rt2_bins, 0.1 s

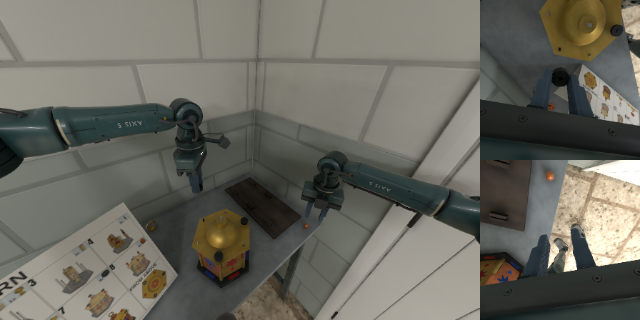R 479 -283 162, 0 0 -100, -48 -88 0, 31. L 499 91 301, 0 1 -100, -99 14 0, 23. Base. Camera 119 -7 619, 85 -6 -53, -7 -100 0

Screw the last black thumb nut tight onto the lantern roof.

0 128 128 128 128 128 128 183 128 128 113 128 128 128 225 128 128 128
